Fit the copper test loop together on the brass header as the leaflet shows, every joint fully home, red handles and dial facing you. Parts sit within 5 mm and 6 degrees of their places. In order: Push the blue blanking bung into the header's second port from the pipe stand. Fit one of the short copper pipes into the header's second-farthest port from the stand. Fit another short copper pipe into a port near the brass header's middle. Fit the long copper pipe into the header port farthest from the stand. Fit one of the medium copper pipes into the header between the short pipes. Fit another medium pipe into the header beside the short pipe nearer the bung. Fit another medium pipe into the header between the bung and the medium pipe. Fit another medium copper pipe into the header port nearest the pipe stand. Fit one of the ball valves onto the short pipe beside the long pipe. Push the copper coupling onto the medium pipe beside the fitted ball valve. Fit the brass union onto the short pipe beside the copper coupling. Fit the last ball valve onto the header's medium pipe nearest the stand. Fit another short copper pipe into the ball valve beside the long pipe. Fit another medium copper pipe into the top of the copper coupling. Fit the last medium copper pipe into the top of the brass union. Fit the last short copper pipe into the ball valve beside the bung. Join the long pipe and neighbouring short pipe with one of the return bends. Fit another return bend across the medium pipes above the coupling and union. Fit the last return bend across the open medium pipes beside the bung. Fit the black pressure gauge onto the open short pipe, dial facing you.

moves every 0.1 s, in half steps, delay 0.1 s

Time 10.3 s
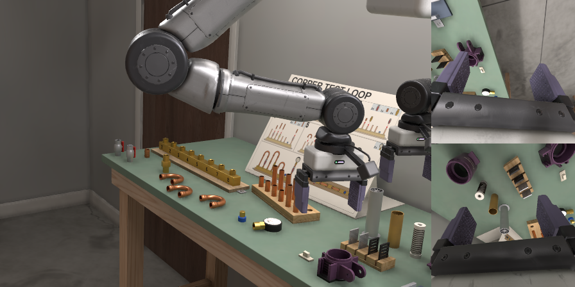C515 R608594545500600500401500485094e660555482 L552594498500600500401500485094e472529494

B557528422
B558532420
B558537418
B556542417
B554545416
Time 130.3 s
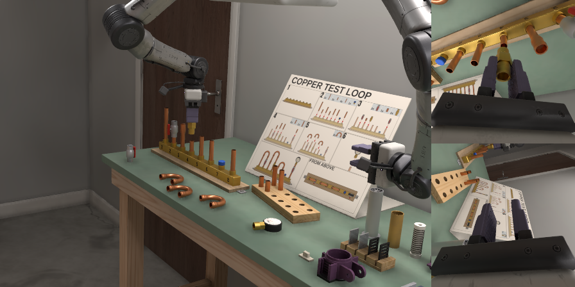C515 R586589567443500582500400500026e594522484 L485607713500600500492500600021e436528657

L500504500
hold
hold
L500508500500502500500
L500518500500504500500
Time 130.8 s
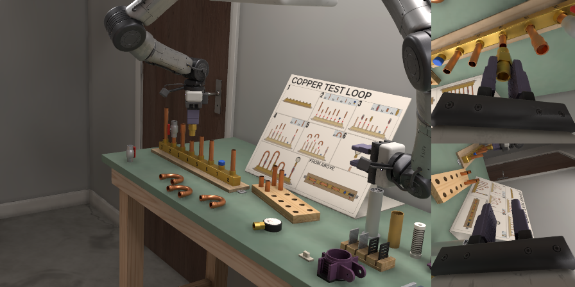C515 R586588566443500582500400500026e594522484 L485609713500600500493500600021e437529657

L500518500500504500500
L500514500
L500514500
L500514500
L500514500
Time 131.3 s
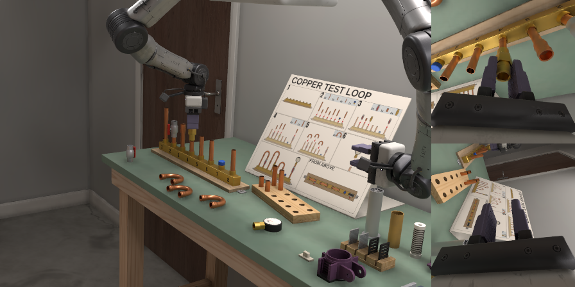C515 R586589566443500582500400500026e594522484 L485613713500600500495500600021e438530657

L500516500
L500516500
L500512500
L500506500
hold
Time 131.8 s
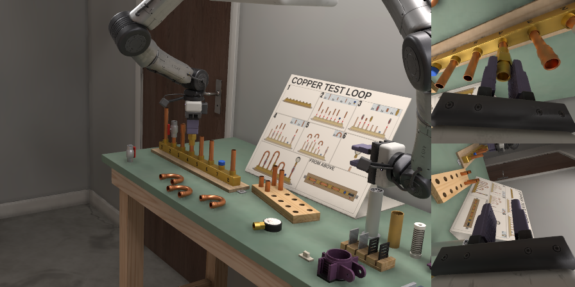C515 R586588566443500582500400500026e594522484 L485617713500600500495500600021e440532657

hold
L500500500
hold
L500500500
hold
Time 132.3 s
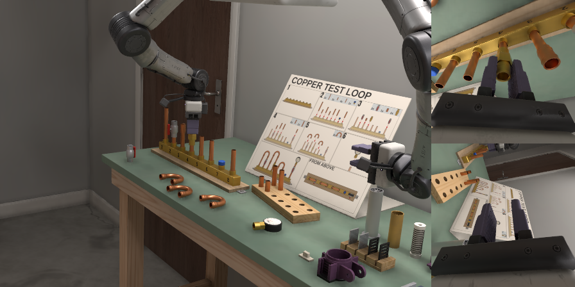C515 R586589566443500582500400500026e594522484 L485617713500600500495500600021e440532657

hold
hold
hold
hold
L500500500500500500513
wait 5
L500496500
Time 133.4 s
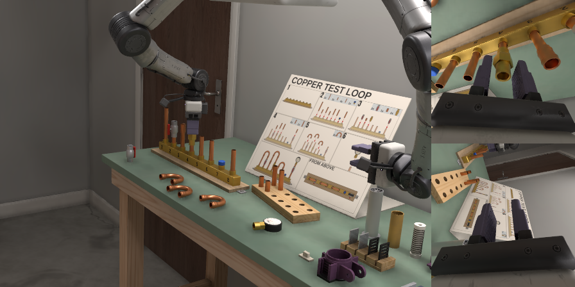C515 R586589566443500582500400500026e594522484 L485617713500600500495500600034e440532657

L500478500
L498458501
L498438501
L500430500
L500444500
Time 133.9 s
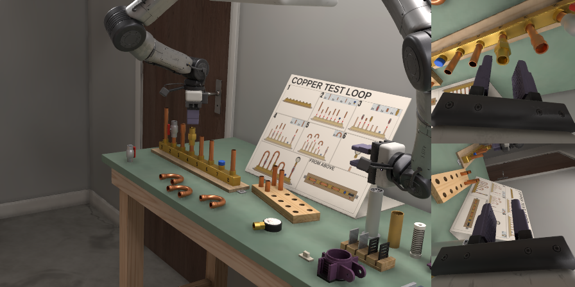C515 R586589566443500582500400500026e594522484 L485604713500600500495500600034e435527656

L500462500
L502482499
L499496498
hold
hold
Le497496506
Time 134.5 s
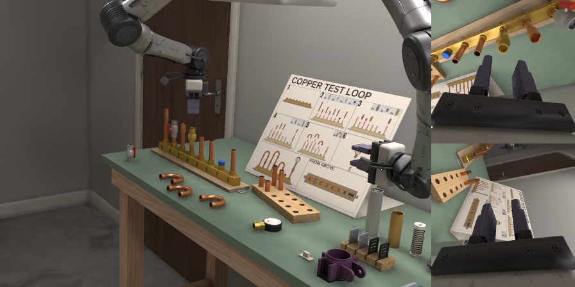C515 R586589566443500582500400500026e594522484 L485599713500600500495500600034e433525656

L506500499
L515502498498504497500
L529504494496508493500e502500520
L542506489494512490500e501498530
L555506484492516486500e504500535
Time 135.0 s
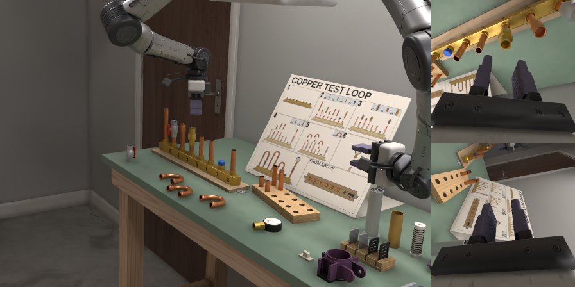C515 R586588566443500582500400500026e594522484 L490600712503600498499502600034e433525660

L564506479490518483500e506500541
L570506473489522481500e506498550
L574506463486524480500e507498556
L576502455483524480500e512494563
L571500447481526479500e513490569
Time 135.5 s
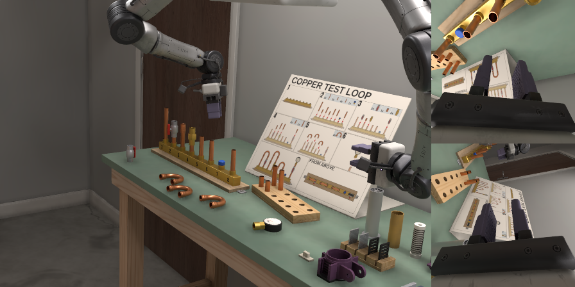C515 R586589566443500582500400500026e594522484 L509602704518597485520512597034e436524674

L559498439477526481500e515486572
L547496435475526482500e517480576
L532492432475524485500e519474579
L516492433473522490500e520468581
L499490436472520496500e523462582
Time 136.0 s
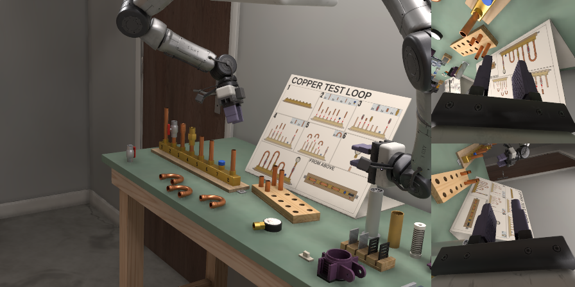C515 R586589566443500582500400500026e594522484 L522601686526588459545527585034e441518695

L480488442472514500500e524454581
L462488451474510504500e522448577
L450484462476504507500e523442575
L445480474478496510500e525438569
L445478486481488511500e526434564
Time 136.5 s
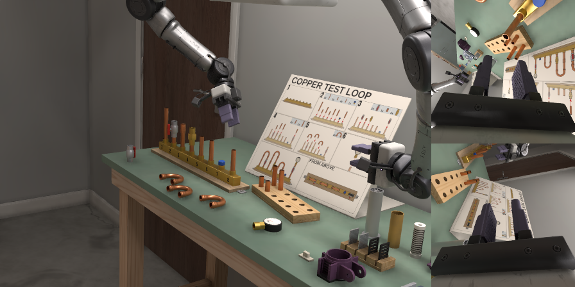C515 R586589566443500582500400500026e594522484 L513597673519576438551547572034e447504716

L450476497487480513500e525434555
L456476512492470514500e520432546
L461478525499462514500e519432540
L460482538507458517500e518432534
L457486549514454520500e513434525
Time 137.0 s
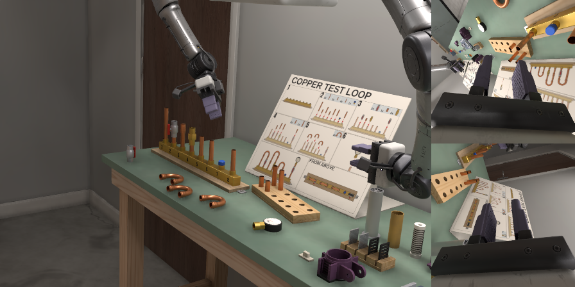C515 R586589566443500582500400500026e594522484 L501591675527574439524557579034e453485728

L450490557518454522500e508436518
L442492562523458523500
L434490565526460529500
Re500500500 L427488562526462529500e503446505
L422484557526466529500e500450500
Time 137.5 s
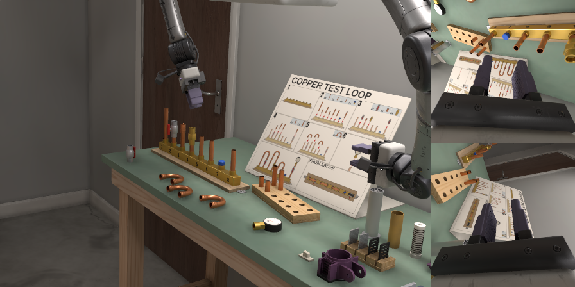C515 R586588566443500582500400500026e594522484 L485588692527591467477539589034e455469732

L417482556529468529500e495450496
L418480546524474530500e499458498
L431480533520480526500e498466497
L441480526517484520500
L454484520514488515500
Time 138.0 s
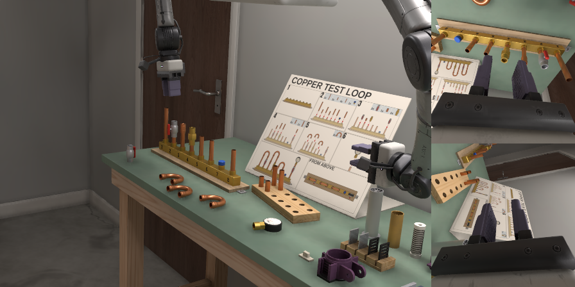C515 R586589566443500582500400500026e594522484 L465583704508600494449509585034e454458731

L467486515510492513500
L480492509505494509500
hold
hold
hold
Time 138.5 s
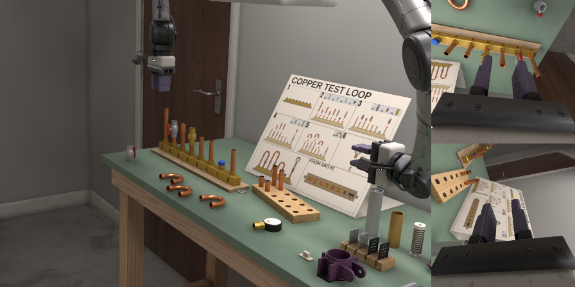C515 R586589566443500582500400500026e594522484 L458580707500600500443500582034e455456731

L490516503500516500503
L480532509500532500500
L477538509500548500500
L478534510500560500500
L478534510500566500500
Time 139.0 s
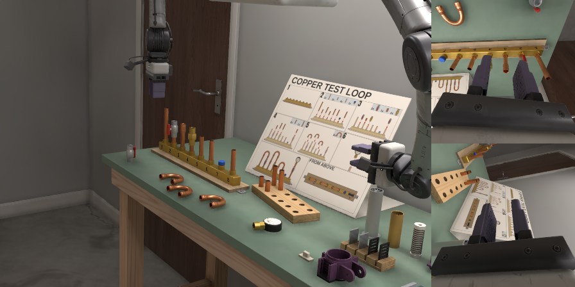C515 R586588566443500582500400500026e594522484 L454588709500600500475500597037e454463731

L478534510500566500500
L478534510500566500500
L478532510500566500500
L478532510500566500500
L477534509501566502500
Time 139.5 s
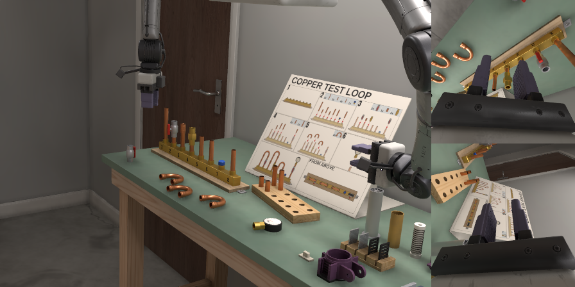C515 R586589566443500582500400500026e594522484 L448597712500600500538500593037e453471730

L477534509501566502500
L478534510500566500500
L478534510500566500500
L478534510500566500500
L478532510500566500500
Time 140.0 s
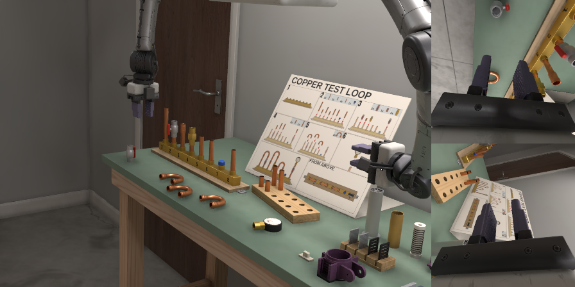C515 R586589566443500582500400500026e594522484 L442607715500600500586500551037e452481729

L480532509500564500500
L477534509500564500500
L477536509501566502500
L480534509501566502500
L481534511500566500500
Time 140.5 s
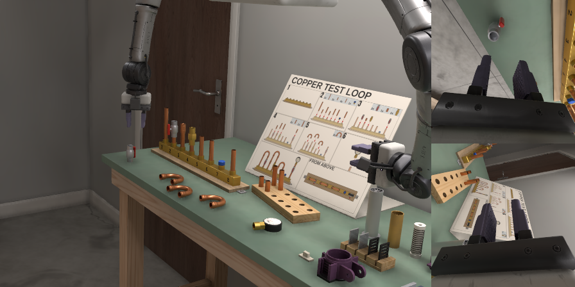C515 R586589566443500582500400500026e594522484 L436616717500600500600500490037e451490726

L478540510500564500500e506544487
L479544508500556500500e508550486
L488540507502534499500e508544486
L491532505500512500500e507536489
L498518504
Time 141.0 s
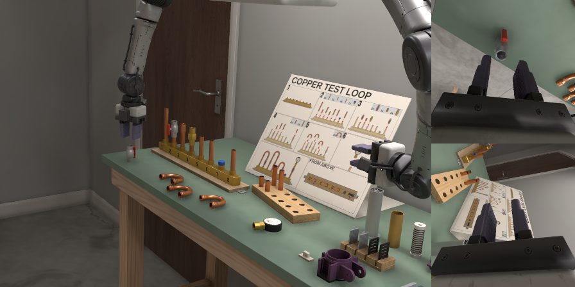C515 R586588566443500582500400500026e594522484 L432627719500600500587500451037e453502722

L499506503
hold
L500500500
hold
L500504500
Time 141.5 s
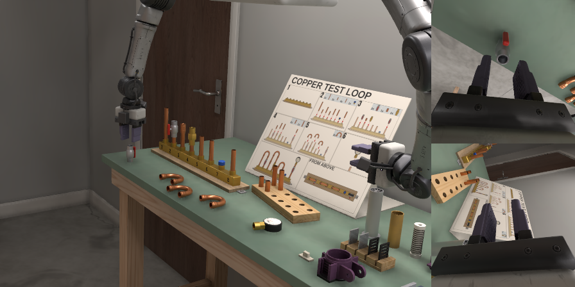C515 R586589566443500582500400500026e594522484 L432628719500600500588500452037e453503722

L500518500
L500534500500502500500
L500536500
L500530500
L498516501
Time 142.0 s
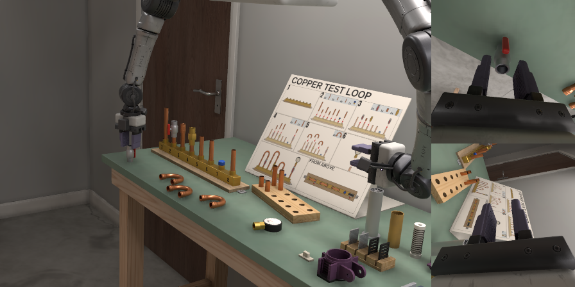C515 R586588566443500582500400500026e594522484 L432635719500600500587500451037e456511719

L500506500
hold
L500500500502500499464
hold
hold
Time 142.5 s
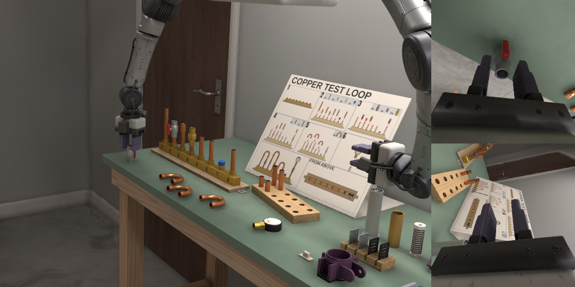C515 R586589566443500582500400500026e594522484 L431636719500600500587500451037e456511718

L501500502
hold
hold
hold
hold
L502484499
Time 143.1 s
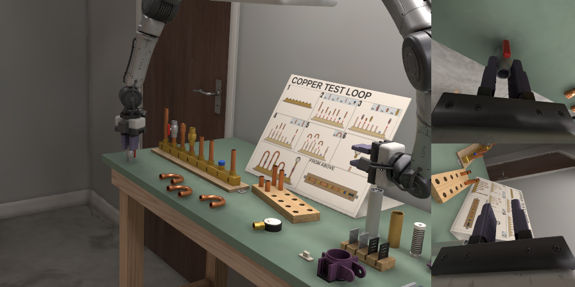C515 R586589566443500582500400500026e594522484 L432636719500600500587500451020e456511718

L507470496500496500500
L518466487501488502500
L535470477500480500500
L545474471499474498500e490466511
L551476468499462498500
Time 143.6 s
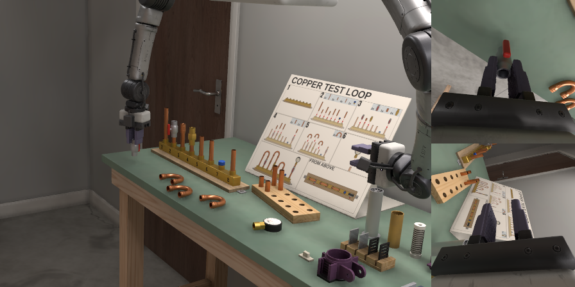C515 R586588566443500582500400500026e594522484 L439628715500600501593500464020e452501721

L553476464498450501500
L559476463498444501500
L563474461500440500500
L563474458500436500500
L565476457500434500500
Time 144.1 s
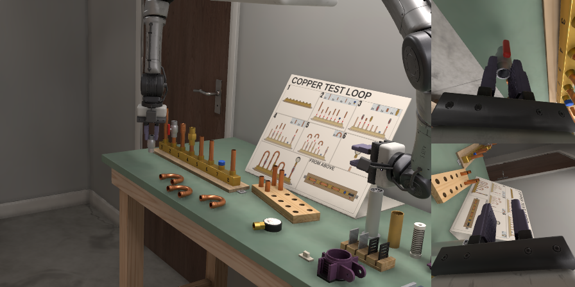C515 R586589566443500582500400500026e593522484 L455621704500600500599500517020e455496726

L565476457500436500500
L563474458500438500500
L564474460499438498500
L566474459499436498500
L566476459500436500500
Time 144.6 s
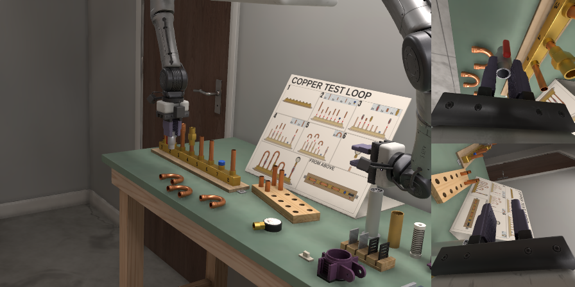C515 R586589566443500582500400500026e593522484 L473614693500600500571500571020e456495727

L565476457500436500500
L565474457500438500500
L565474457500438500500
L566476459499436498500
L565476457499436498500
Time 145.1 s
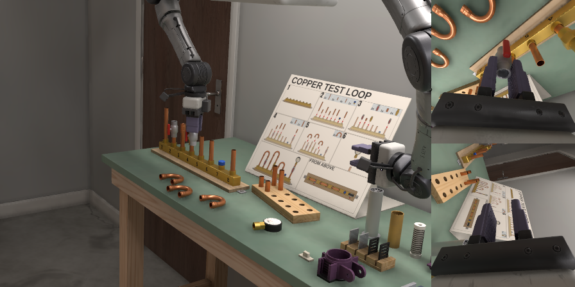C515 R586588566443500582500400500026e593522484 L491607681500600500517500599020e456501725

L565474457500436500500e513538490
L567474456500438500500
L568476458500438500500
L567476456500438500500
L563482458500450500500
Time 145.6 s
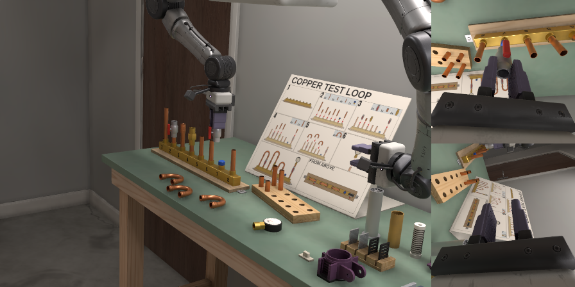C515 R586588566443500582500400500026e594522484 L509600669500600500458500591020e460513720

L559490463500468500500
L543502475500484500500
L524514486
L507514496
L501506497
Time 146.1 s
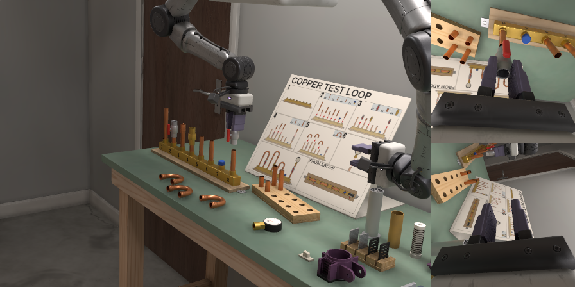C515 R586588566443500582500400500026e594522484 L519601663500600500444500583020e464524715

hold
hold
L499506503500496500500
L499514503500494500500
L500514500500496500500
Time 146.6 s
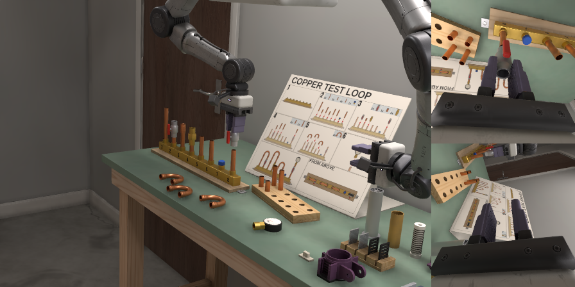C515 R586589566443500582500400500026e594522484 L519603663499600500442500582020e464524714

L502510499
L500510500
L500512500
L500514500
L500516500
